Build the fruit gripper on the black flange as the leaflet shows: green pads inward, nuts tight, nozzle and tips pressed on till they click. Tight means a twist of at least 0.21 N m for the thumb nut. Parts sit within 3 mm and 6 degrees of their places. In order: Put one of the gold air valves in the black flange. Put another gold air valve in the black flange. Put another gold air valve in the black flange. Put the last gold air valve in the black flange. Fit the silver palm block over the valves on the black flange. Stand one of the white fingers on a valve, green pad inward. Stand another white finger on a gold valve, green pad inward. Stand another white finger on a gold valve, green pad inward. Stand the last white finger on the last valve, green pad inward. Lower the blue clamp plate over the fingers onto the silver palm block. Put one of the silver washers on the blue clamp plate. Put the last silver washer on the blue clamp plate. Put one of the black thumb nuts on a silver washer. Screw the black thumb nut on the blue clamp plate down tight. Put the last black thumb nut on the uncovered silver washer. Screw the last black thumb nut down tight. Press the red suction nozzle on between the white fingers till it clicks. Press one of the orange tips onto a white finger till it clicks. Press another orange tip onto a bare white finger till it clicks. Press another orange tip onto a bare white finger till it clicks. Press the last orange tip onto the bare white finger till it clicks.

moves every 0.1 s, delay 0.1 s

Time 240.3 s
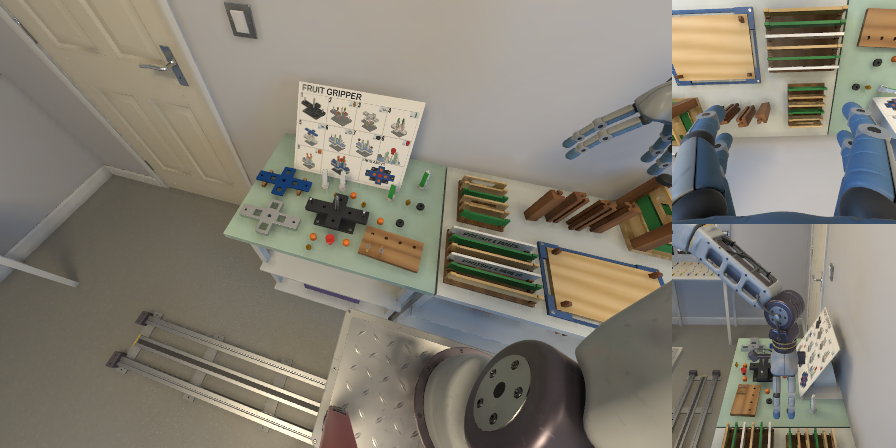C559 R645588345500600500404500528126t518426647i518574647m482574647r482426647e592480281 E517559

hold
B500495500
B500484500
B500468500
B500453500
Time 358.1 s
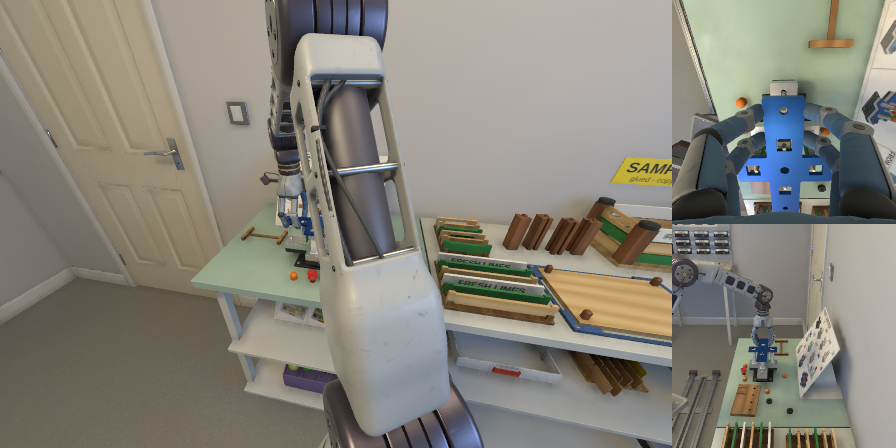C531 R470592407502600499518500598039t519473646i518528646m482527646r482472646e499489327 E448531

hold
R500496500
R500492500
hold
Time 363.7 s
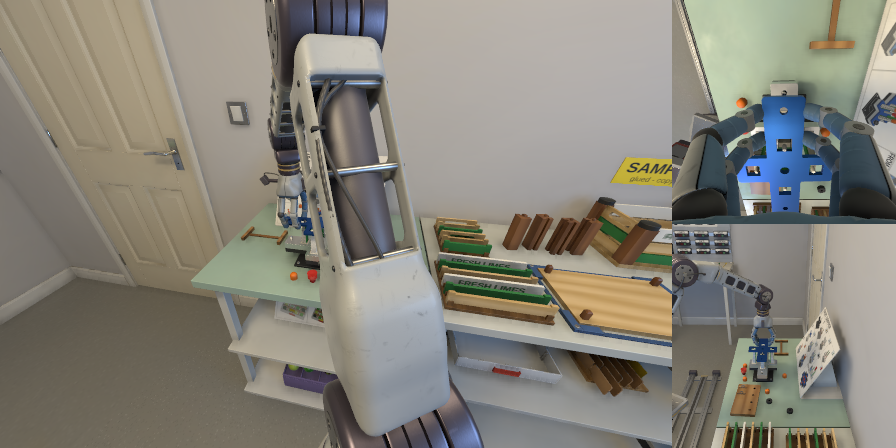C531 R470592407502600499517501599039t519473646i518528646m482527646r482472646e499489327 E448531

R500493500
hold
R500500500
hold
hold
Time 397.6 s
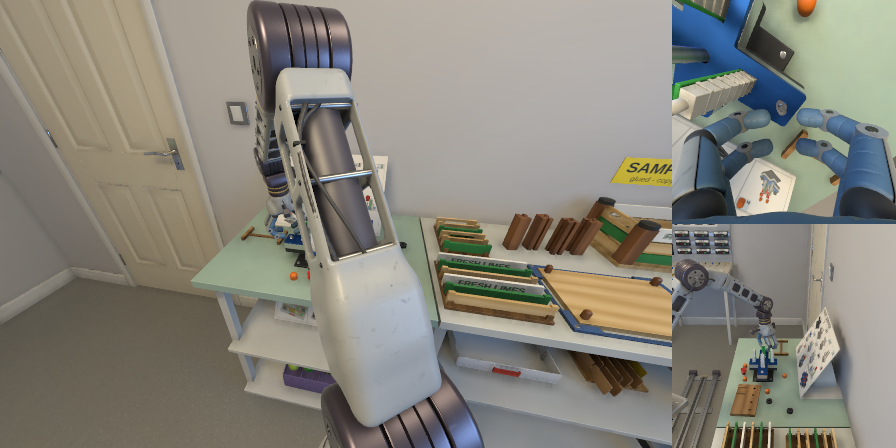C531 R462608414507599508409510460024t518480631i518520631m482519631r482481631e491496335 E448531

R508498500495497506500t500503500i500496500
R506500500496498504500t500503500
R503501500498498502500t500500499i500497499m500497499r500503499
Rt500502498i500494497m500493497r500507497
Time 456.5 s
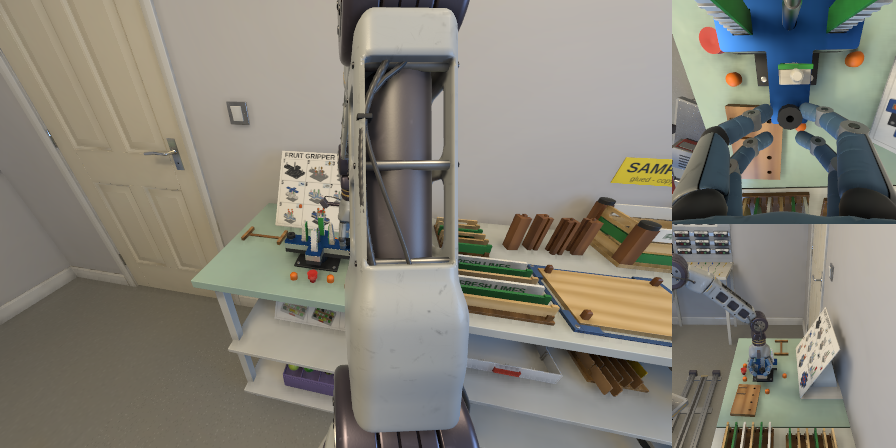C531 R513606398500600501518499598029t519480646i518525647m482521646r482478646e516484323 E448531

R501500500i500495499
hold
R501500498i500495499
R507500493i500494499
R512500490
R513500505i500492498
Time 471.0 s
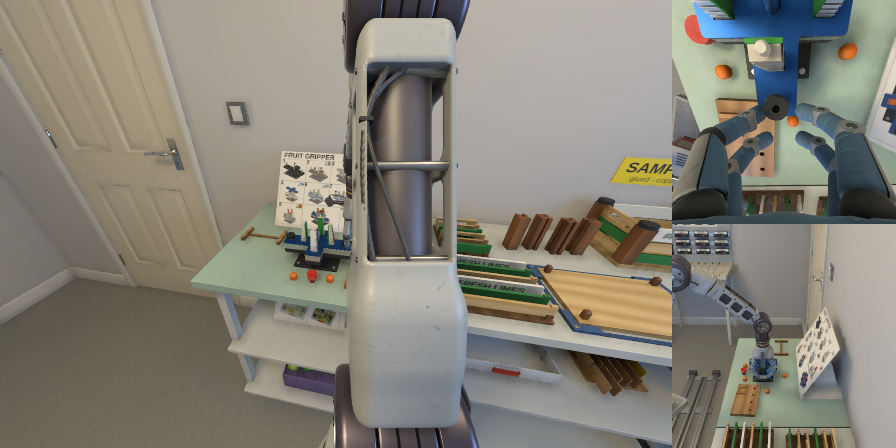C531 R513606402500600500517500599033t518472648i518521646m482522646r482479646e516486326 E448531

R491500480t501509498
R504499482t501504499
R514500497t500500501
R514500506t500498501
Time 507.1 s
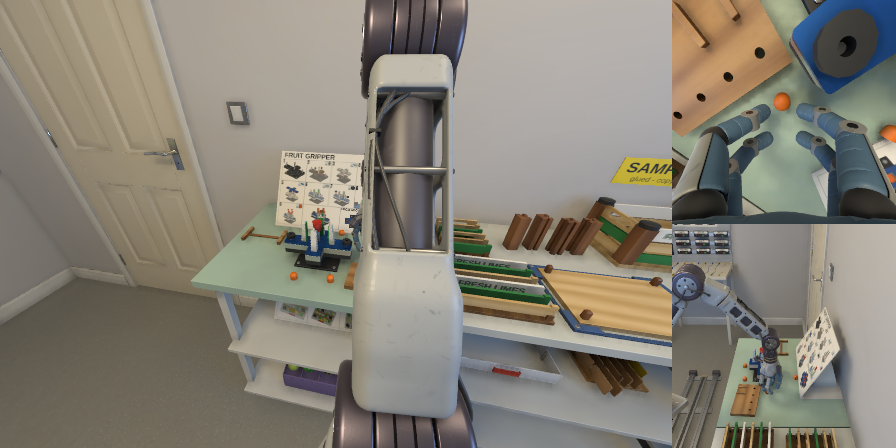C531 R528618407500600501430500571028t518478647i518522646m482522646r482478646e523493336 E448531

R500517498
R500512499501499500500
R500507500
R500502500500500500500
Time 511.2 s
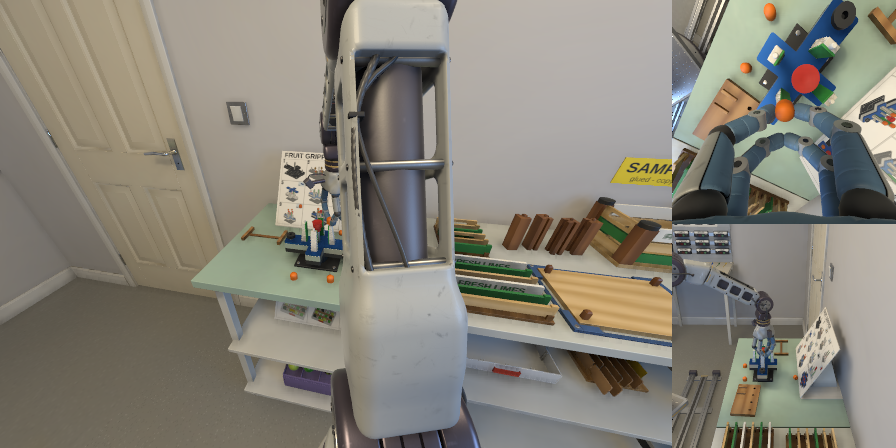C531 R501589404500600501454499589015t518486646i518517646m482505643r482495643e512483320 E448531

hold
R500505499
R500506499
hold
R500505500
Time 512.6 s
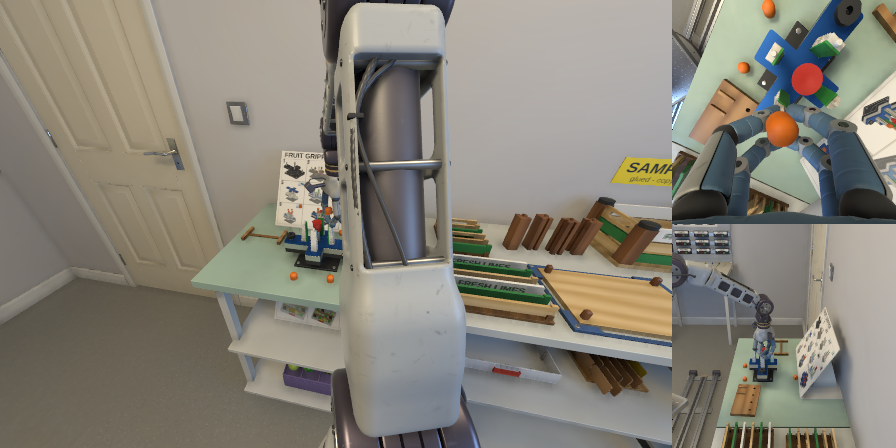C531 R502591405500600501454499589002t517492644i518511644m482505643r482495643e512484321 E448531

Rt501511495i500481491m500486493r500514493
Ri500482492m500487494r500513494
Rt501510495i500483492m500488494r500512494
Rt501508496i500484493m500489495r500511495
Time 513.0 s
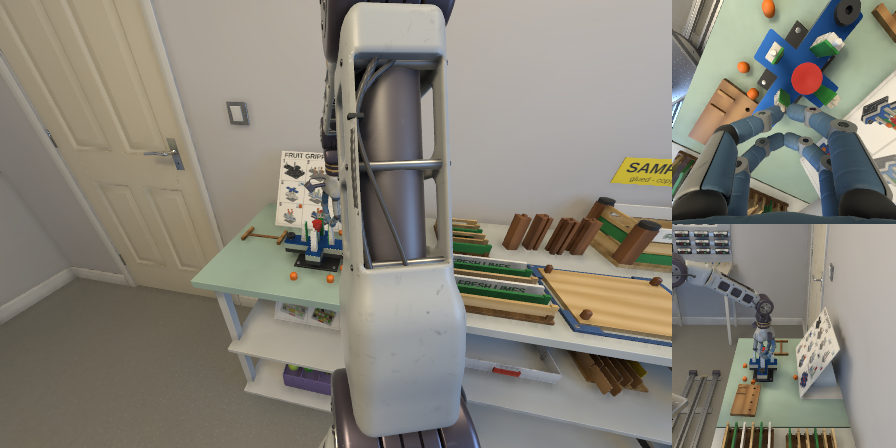C531 R502591405500600501454499589003t517492645i518511645m482505643r482494643e512484321 E448531

R499501498i500485494m500490496r500510496
R499498498t501507497i500486494m500491496r500509496
hold
R499498499t501506497i500487494m500492496r500508496
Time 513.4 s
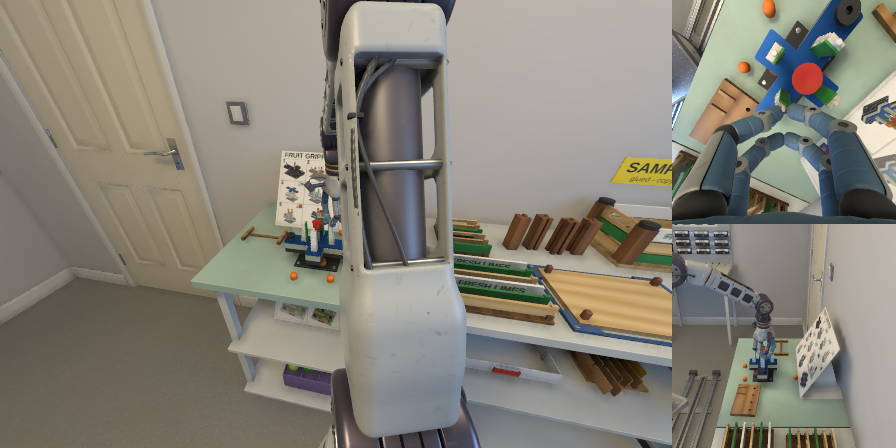C531 R502591404500600501454499589003t517492645i518511645m482505644r482494644e512483321 E448531

Ri500488495m500493497r500507497
Rt501505497i500489495m500494497r500506497
Rt501505498i500489496
Ri500490496
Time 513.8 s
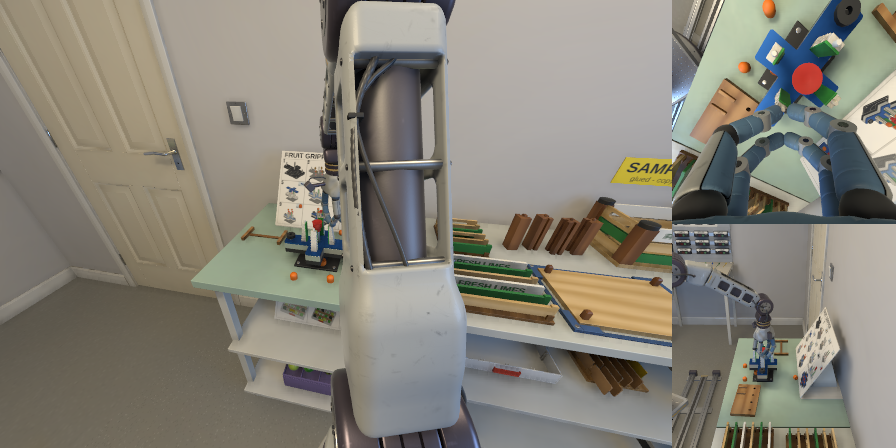C531 R502591404500600501454499589004t517492645i518511645m482506644r482494644e512483321 E448531

Rt501502499i500493497m500498499r500502499
Rt501494500i500502499m500507501r500493501
Rt501488502i500509501m500515503r500486503
Rt501487502i500511502m500515503r500486503
Ri500510502m500511502
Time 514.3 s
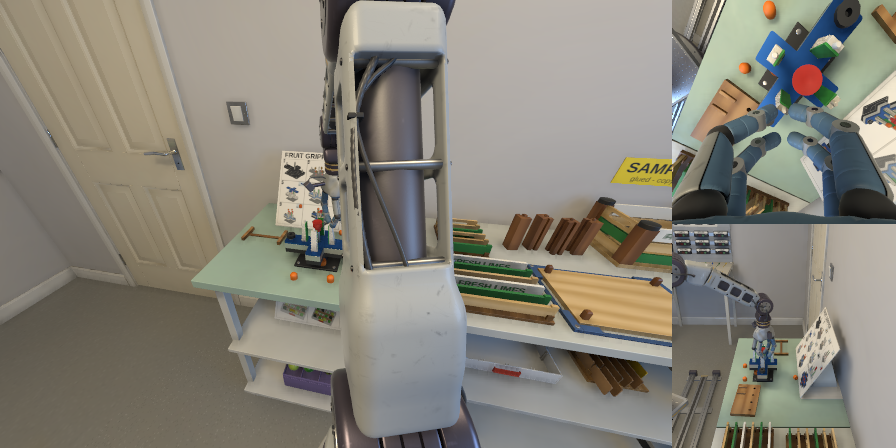C531 R501591404500600501454500589020t519481647i518517646m482517646r482483646e512483321 E448531

Rt500497500i500505500
Rr500498500
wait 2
R500499500
R500493500
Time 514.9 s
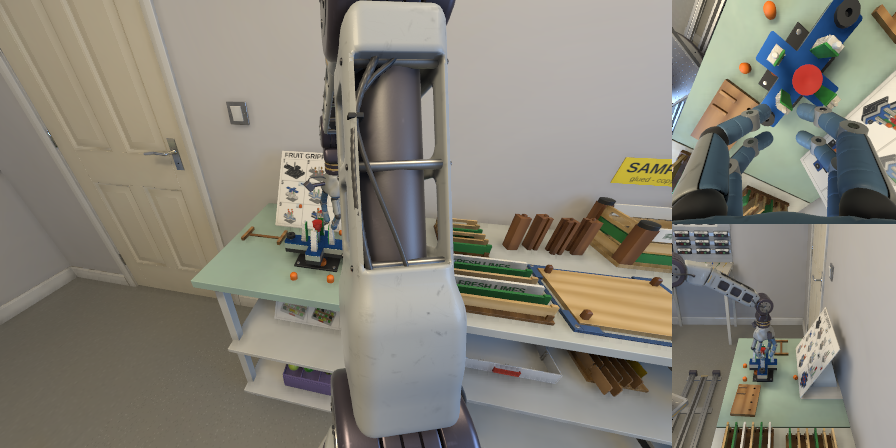C531 R501591404500600501454500589028t519478647i518522646m482522647r482478647e512483321 E448531

R500484500
R500478497500506500500
R499476493500515500500
R498482489500524500500
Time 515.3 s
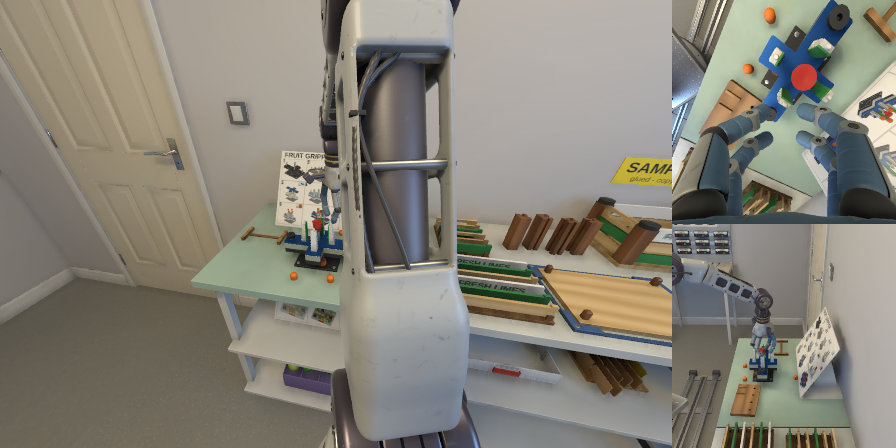C531 R501583403500600501462500593028t519478647i518522646m482522647r482478647e513482317 E448531

R497492486500531500500
R497499485500534500500
R497501484500535500500
R497500485500535500500
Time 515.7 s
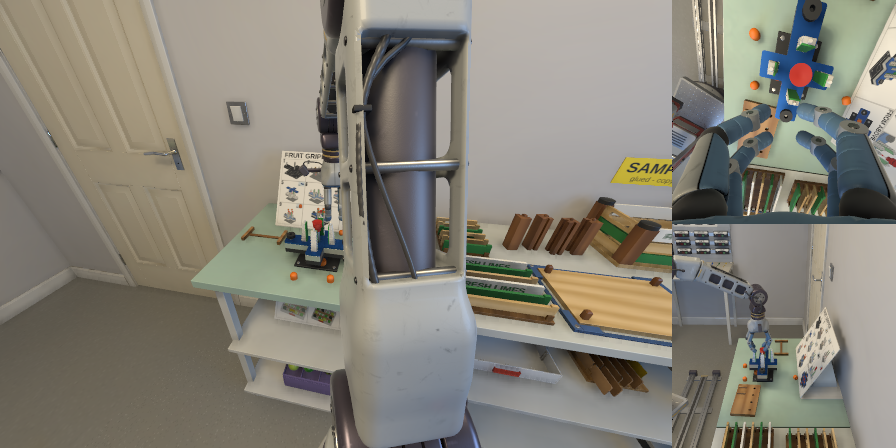C531 R500581398500600501501499600028t519478647i518522646m482522647r482478647e513480312 E448531

R498500484500535500500
R498500484500534500500
R498501484500534500500
R497501485500535500500
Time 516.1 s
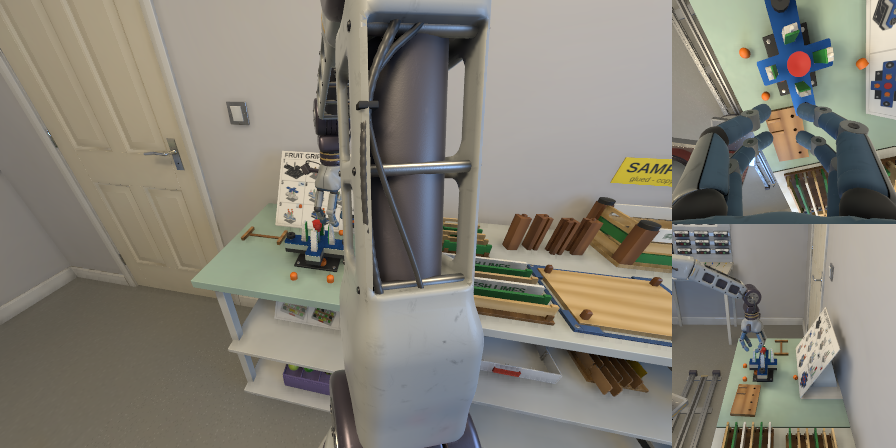C531 R499581390501600500554499584028t519478647i518522646m482522647r482478647e513477306 E448531

R497500485500535501500
R497500485500535501500
R497499484500535500500
R497500484500535500500
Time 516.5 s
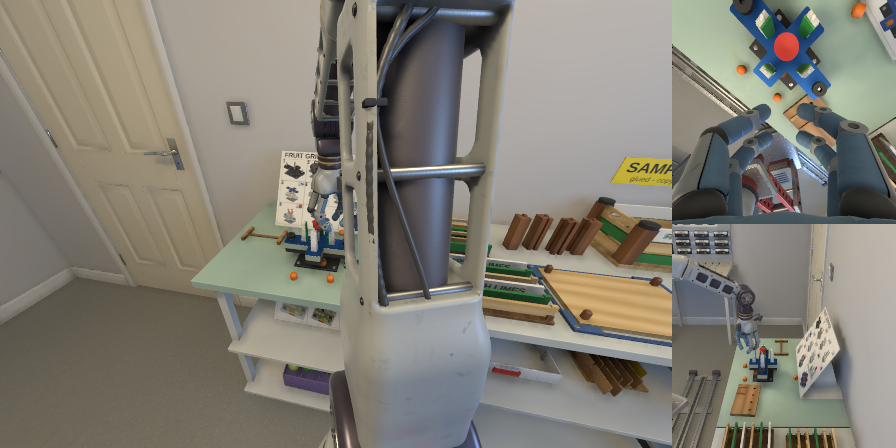C531 R498581384500600501588500548028t519478647i518522646m482522647r482478647e514476300 E448531

R497501484500534500500
R498504485500534500500
R497510485500534500500
R498527489500527500500
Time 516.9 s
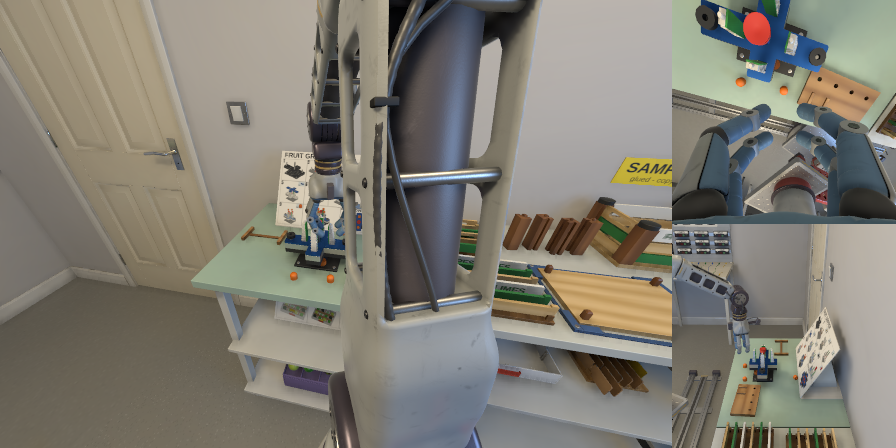C531 R497582379500600501600500508028t519478647i518522646m482522647r482478647e514475296 E448531

R499547493500518500500
R500559497499509500500
R500559498
R500553500
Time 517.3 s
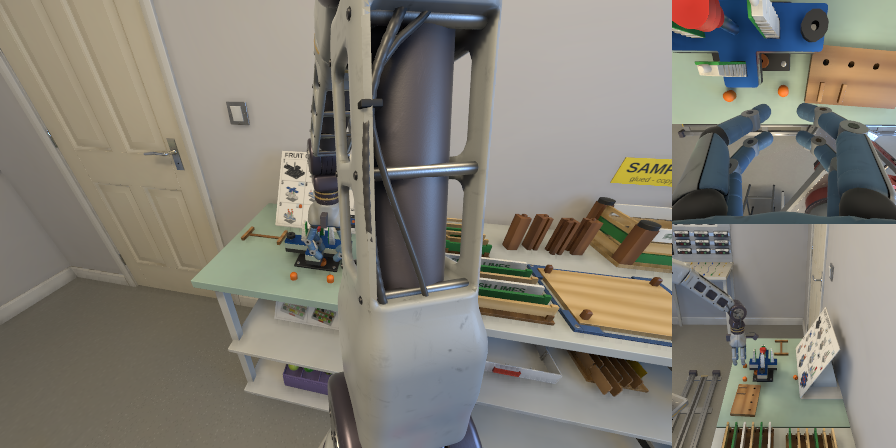C531 R497601376500600500599500485028t519478647i518522646m482522647r482478647e512477303 E448531

R500543500
R500530500
R500518500
R500508500
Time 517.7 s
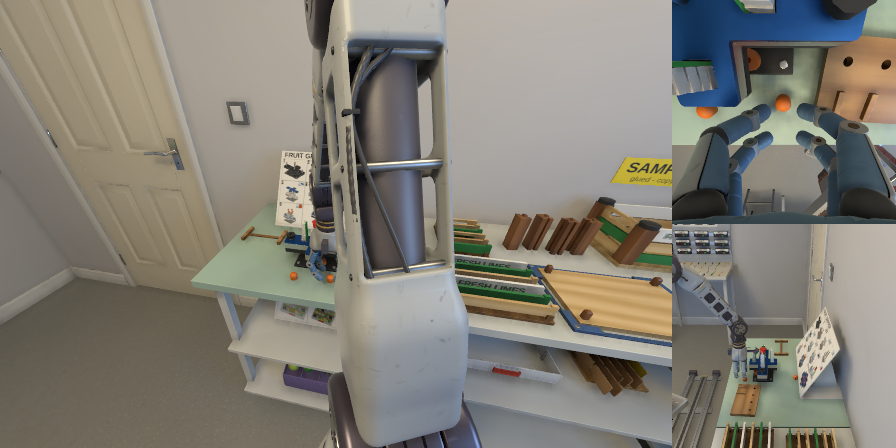C531 R497617376500600500599500485028t519478647i518522646m482522647r482478647e510481316 E448531

hold
hold
R500500500
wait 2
R500508499
R499514498
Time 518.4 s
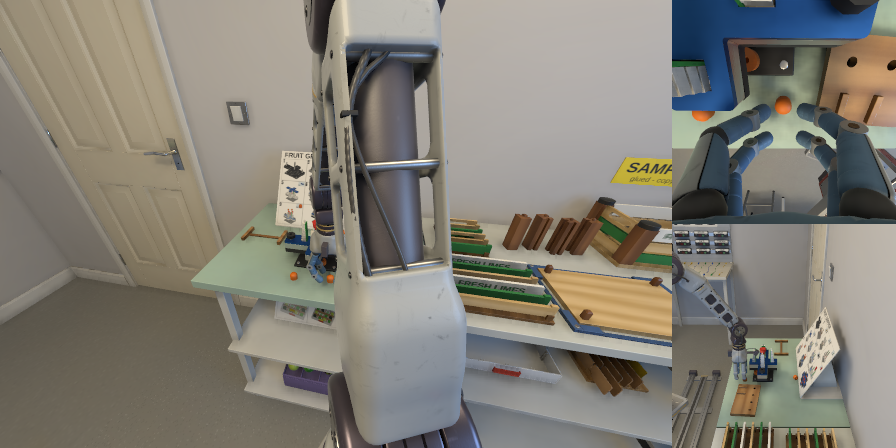C531 R497618376500600500599500485028t519478647i518522646m482522647r482478647e509482317 E448531

R499516498500499500500
R500511499
R500507500
hold
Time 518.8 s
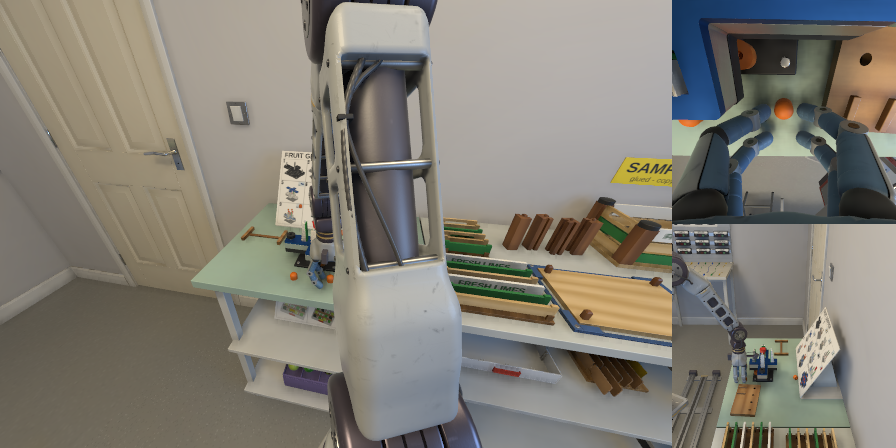C531 R497624375500600500599500486028t519478647i518522646m482522647r482478647e508484322 E448531

hold
hold
Rt500504500i500498501m500496500r500504500
Rt500507500i500494501m500492500r500507500
Rt500507500i500491500m500489500r500510500
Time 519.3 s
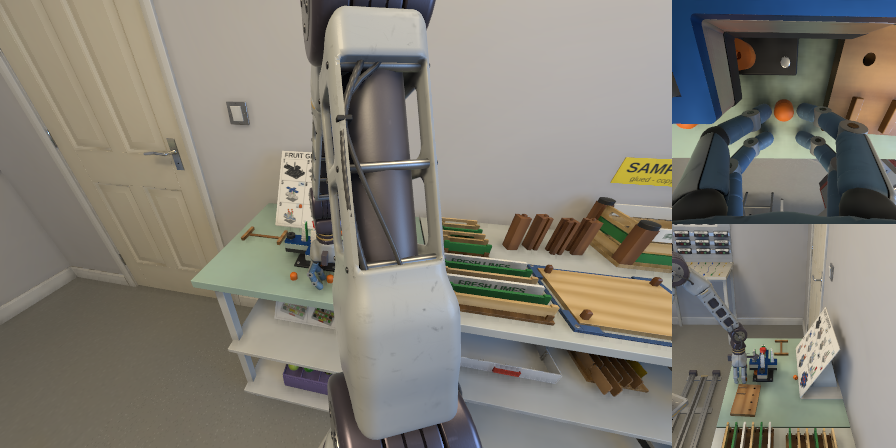C531 R497625375500600500599500486023t519482647i518521647m482519647r482481647e508484322 E448531

Rt500505500i500494500m500494500r500505500
Rt500501499i500498499
Rt500512495i500483493m500486493r500514493
Rt500522489i500469484m500472484r500528484
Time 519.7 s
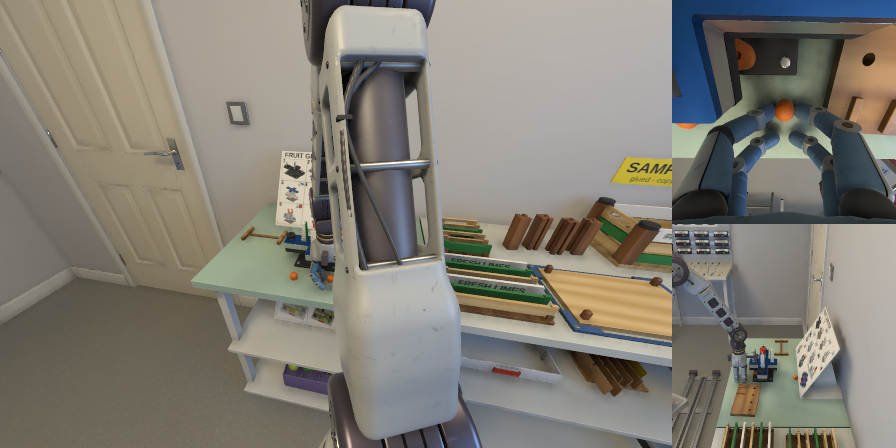C531 R497625375500600500599500486018t519484647i518518647m482511646r482489646e508484322 E448531

Rt500527486i500462478m500467479r500533479
R500495500i500462478r500527483
R500486500t500527486i500461478
R500472500t500526486i500462478
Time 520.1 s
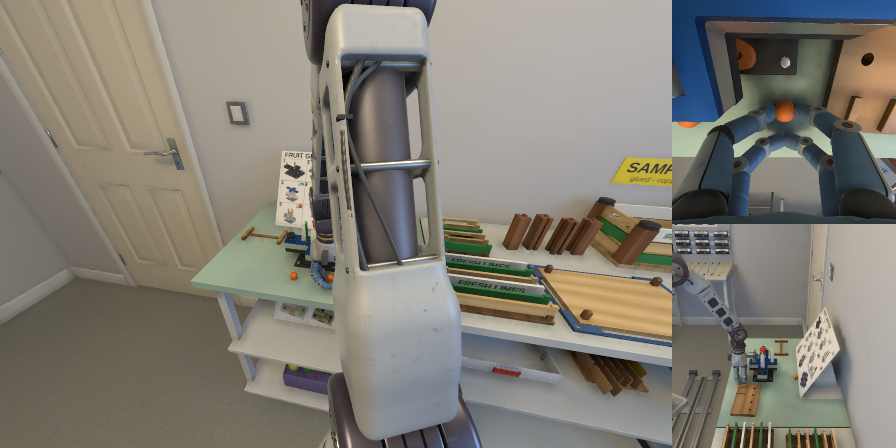C531 R497623375500600500599500486015t519486646i518517646m482505643r482495642e508484321 E448531

R500459500m500474483
R499447501
R497441504
R490443513
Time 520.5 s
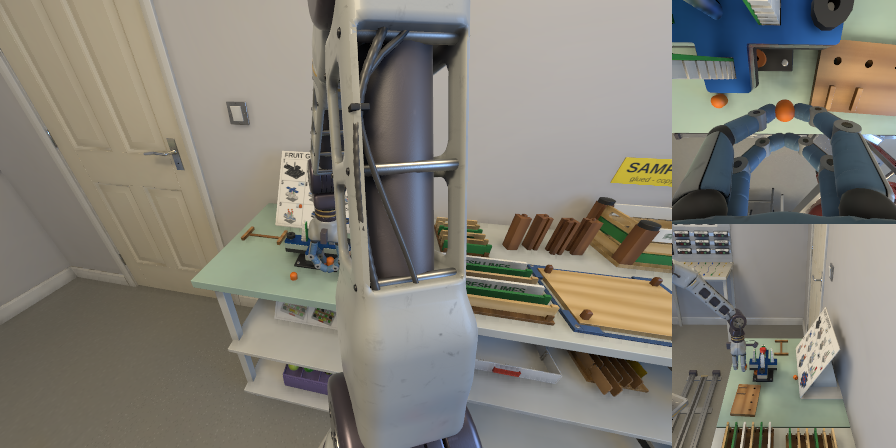C531 R496605376500600500599500486015t519486646i518517646m482505643r482495642e511479309 E448531

R481451524
R476464531t500525487i500463479m500474484r500525485
R476475531500501500500
R482488524
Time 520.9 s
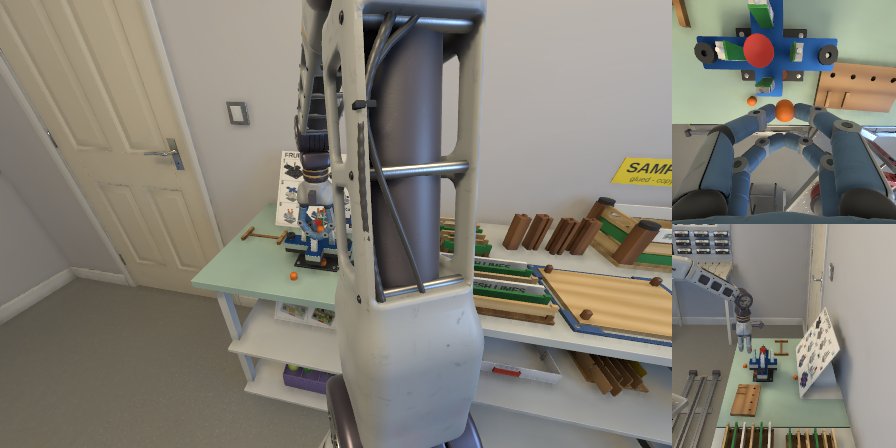C531 R488586387500600500599500485015t519486646i518517646m482505643r482495643e510478306 E448531

R490501513
R497507505
R499505501
hold
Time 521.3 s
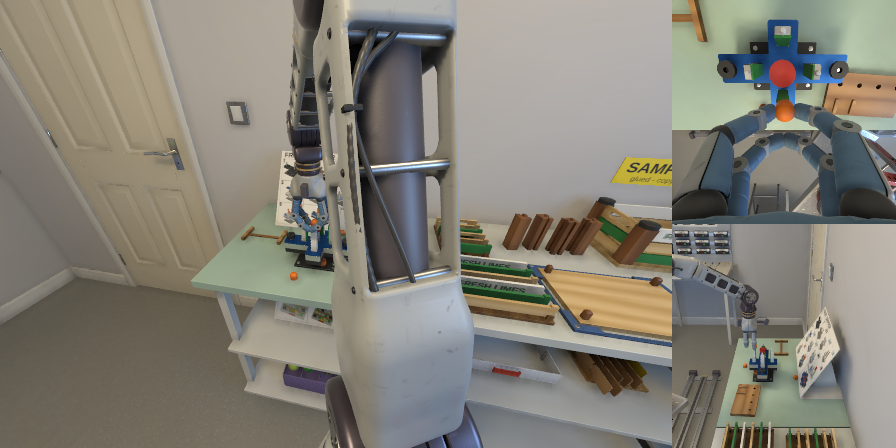C531 R485586390500600500599500485015t519486646i518517646m482505643r482495643e508479309 E448531

hold
Ri500464480m500475484r500525485
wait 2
R499504500
R498507499
R498508499
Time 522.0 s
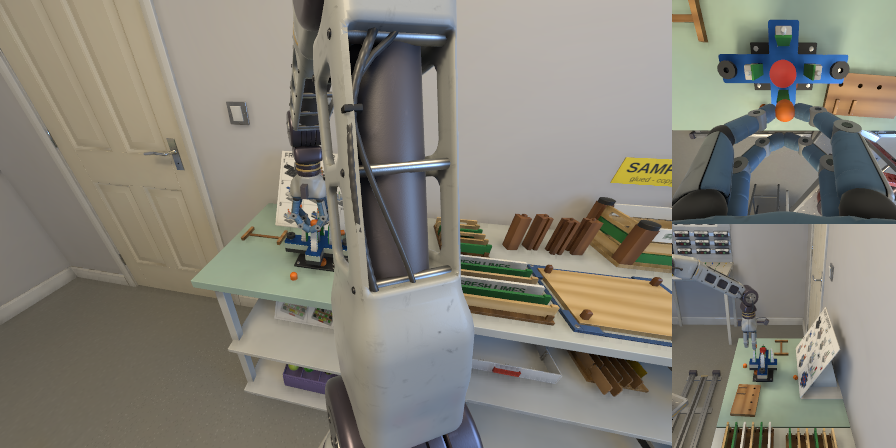C531 R485587390500600501599500485015t519486646i518517646m482505643r482495643e508479310 E448531

R500506499
R500505500
hold
hold
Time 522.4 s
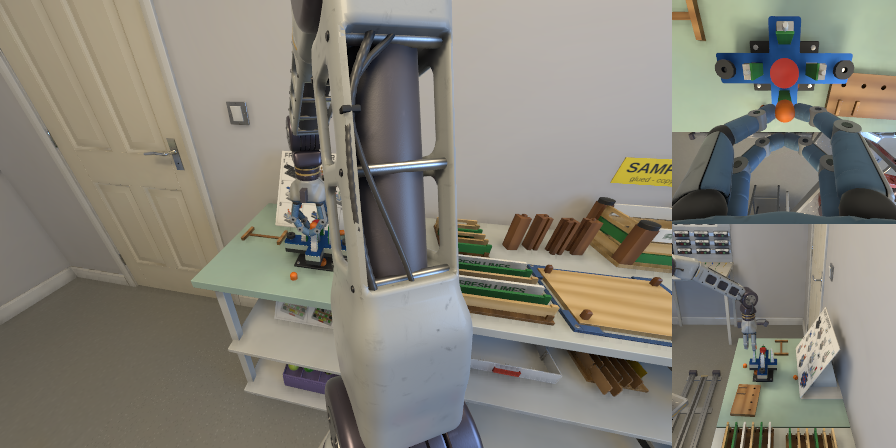C531 R484589390500600501599500485015t519486646i518517646m482505643r482495643e508479310 E448531

hold
R500505500
R500507500
R500509500
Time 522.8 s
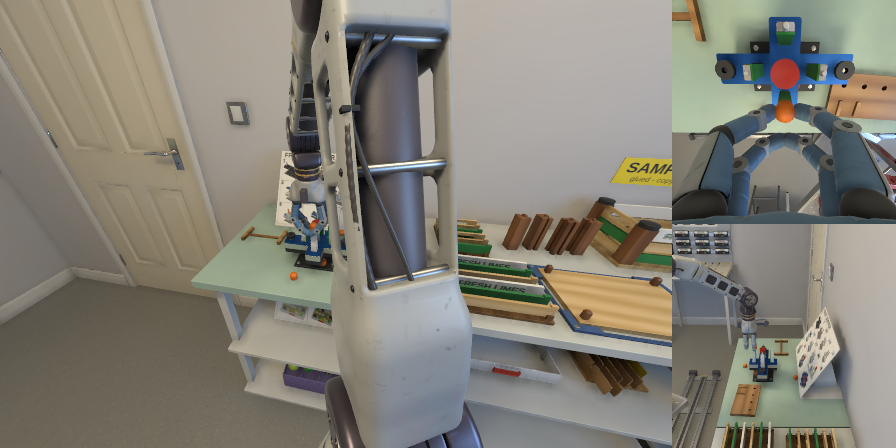C531 R484590390500600501599500485015t519486646i518517646m482505643r482495643e508479310 E448531

R500509499i500463480r500526484
R500508499
hold
R500504500
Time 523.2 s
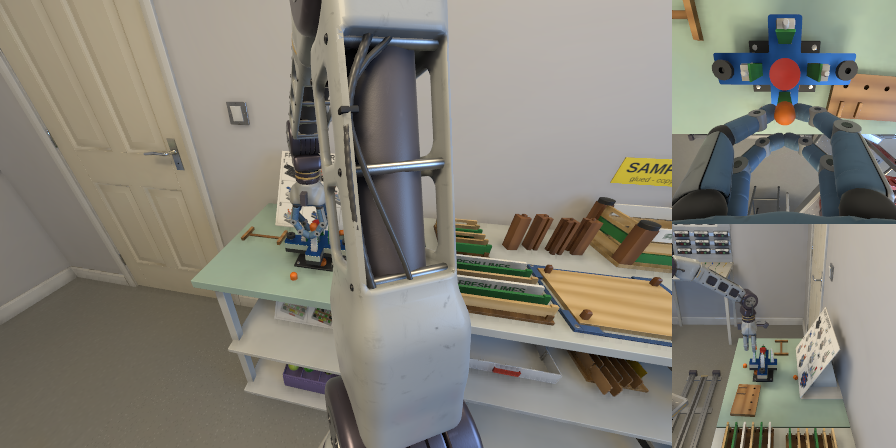C531 R484591390500600501599500485014t519487646i518516646m482505643r482495643e507480311 E448531

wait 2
R500501500
R500498499
R500498500
hold
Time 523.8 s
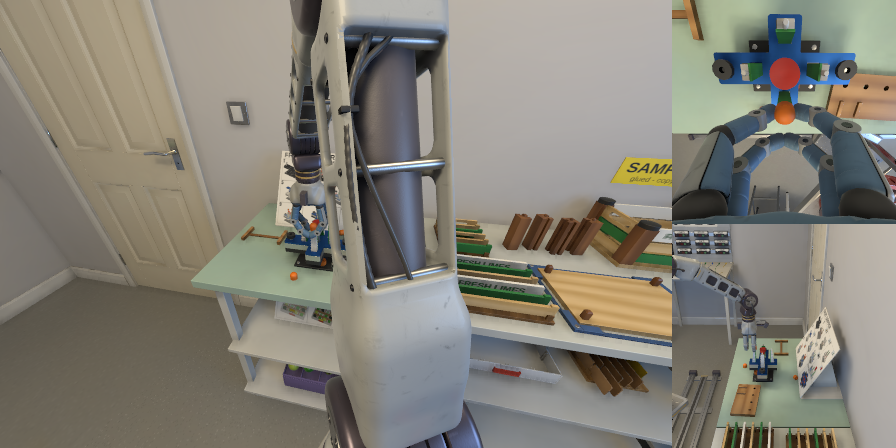C531 R484591390500600501599500485014t519487646i518516646m482505643r482495643e508480311 E448531

hold
hold
R500499500
hold
hold
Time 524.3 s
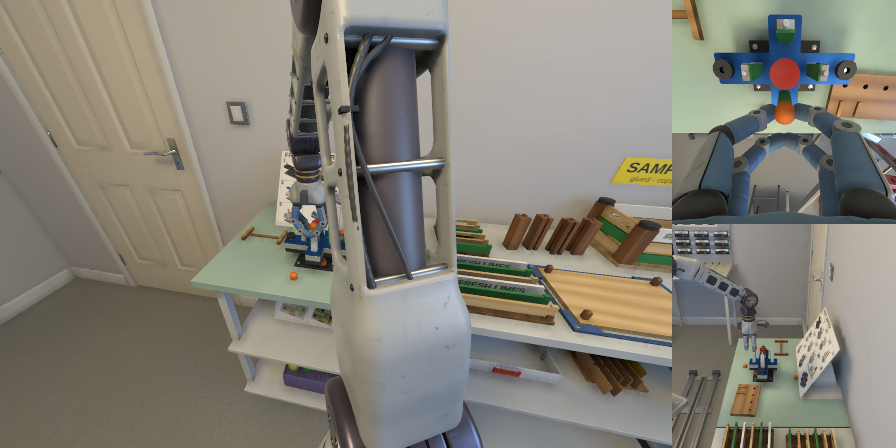C531 R484590390500600500599500485014t519487646i518516646m482505643r482495643e508480311 E448531

R500499500
hold
hold
R500496500
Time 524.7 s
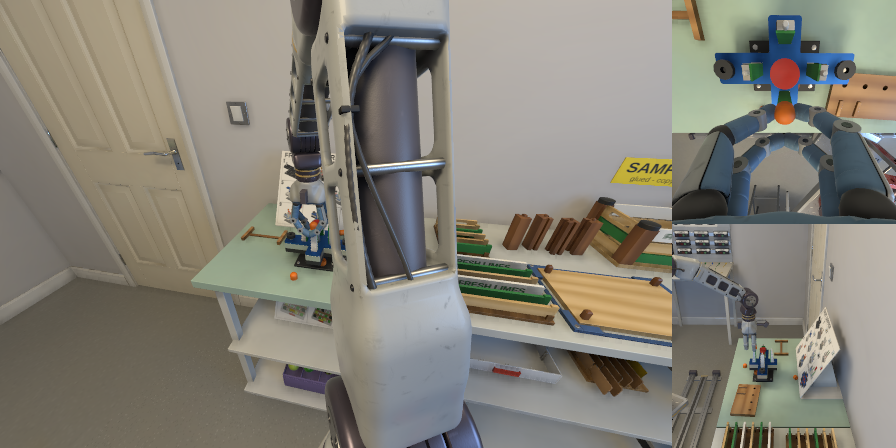C531 R484590390500600501599500485014t519487646i518516646m482505643r482495643e508480311 E448531

R500492499
R500491500
R500494500
R500496500
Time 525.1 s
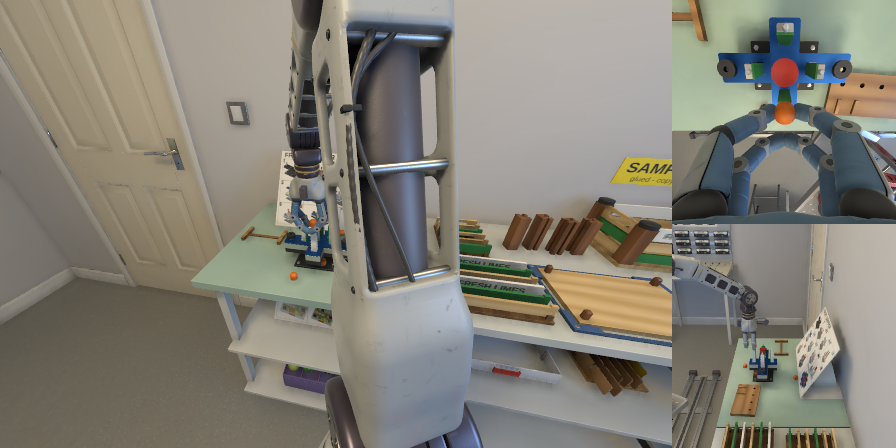C531 R484587390500600501599500485014t519487646i518516646m482505643r482495643e508479310 E448531

hold
R500500500
hold
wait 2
R500500501496500502500
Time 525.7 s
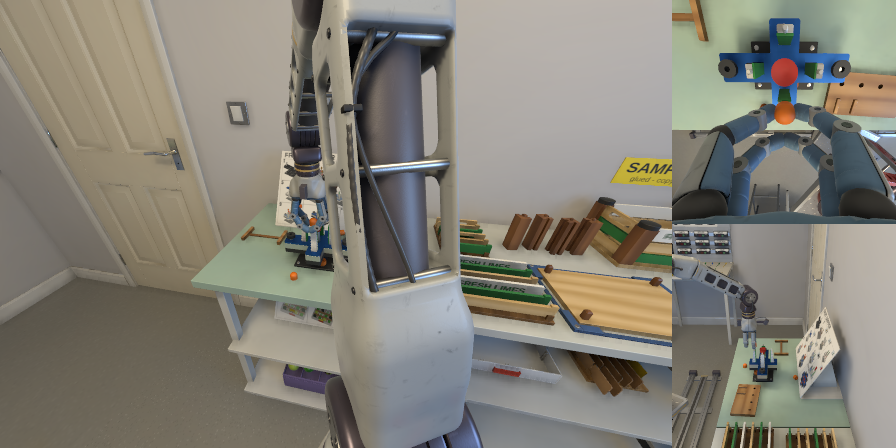C531 R484587390500600500599500485014t519487646i518516646m482505643r482495643e508479309 E448531

R501501501493500505500
R501502503489500507500
R501502502487500508500
R501504503489500507500
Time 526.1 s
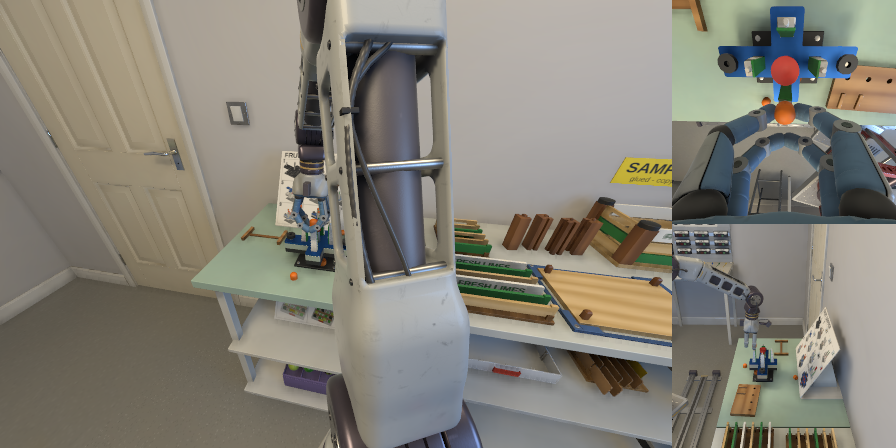C531 R484587390493599489599505485014t519487646i518516646m482505643r482495643e508481313 E448531

R501505501493500505500
R500506501
R500506500
hold
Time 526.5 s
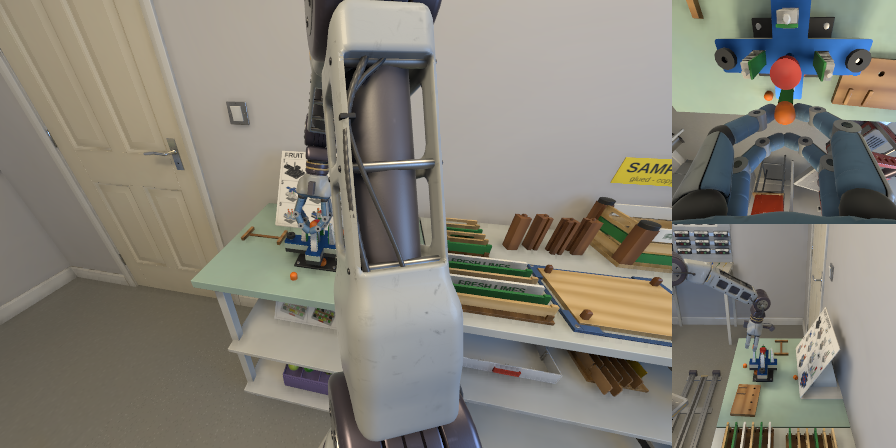C531 R485589390488597481598509484014t519487646i518516646m482505643r482495643e509483320 E448531

R500503499
hold
R500502500
hold
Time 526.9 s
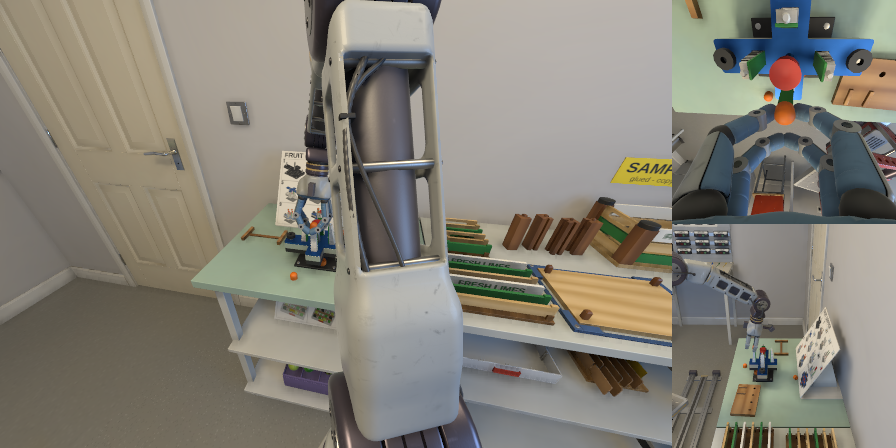C531 R485589390488597481598509484014t519487646i518516646m482505643r482495643e509483320 E448531

R500504500
R500506500
R500509500
R500511499
